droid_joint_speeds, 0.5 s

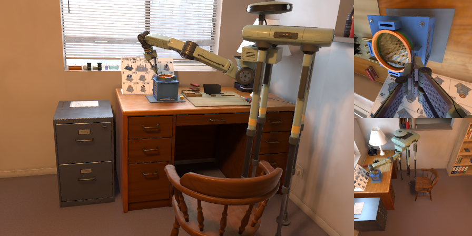R joints -29 113 107 43 38 98 -149, 857 -9 224, -14 -39 -91, 69 62 -37, 1. Torso joints 604. Base. Camera -252 1900 576, 41 -86 -31, -89 -45 5

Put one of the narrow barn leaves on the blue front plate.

[-0.02, -0.01, 0.00, 0.03, 0.00, -0.02, 0.00, 1.00, 0.000, 0.000, 0.000, 0.000]
